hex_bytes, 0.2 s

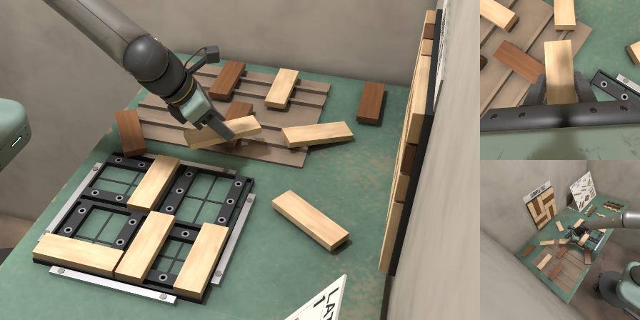R -38 683 930, 56 80 21, 36 0 -93, 45. Camera 765, 0 64 77, 100 1 0

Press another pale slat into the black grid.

71299B7586DC7FB97FAEB
